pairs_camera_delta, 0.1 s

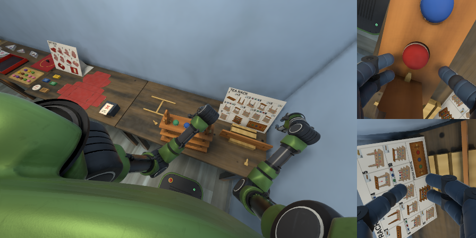R 619 26 717, 28 13 95, -41 91 0, 24, tips 0 -21 146, 12 20 147, -12 20 147. L 136 38 768, 0 53 85, 2 -85 53, 56, tips 0 37 145, 12 -36 147, -12 -36 147. Base. Camera 1720, 0 -51 -86

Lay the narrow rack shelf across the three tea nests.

R: position x=-14 y=+15 z=+28 rotation rx=-4.0 ry=-3.2 rz=+0.7 grip=+1 thumb thumb_x=+0 thumb_y=+0 thumb_z=+0 index index_x=+0 index_y=+0 index_z=+0 middle middle_x=+0 middle_y=+0 middle_z=+0 | L: position x=-11 y=-21 z=+7 rotation rx=-1.0 ry=-2.3 rz=-9.7 grip=-16 thumb thumb_x=+0 thumb_y=-10 thumb_z=+0 index index_x=+0 index_y=+10 index_z=+0 middle middle_x=+0 middle_y=+5 middle_z=+0 | base forward=+0 left=+0 turn_left=+0.0
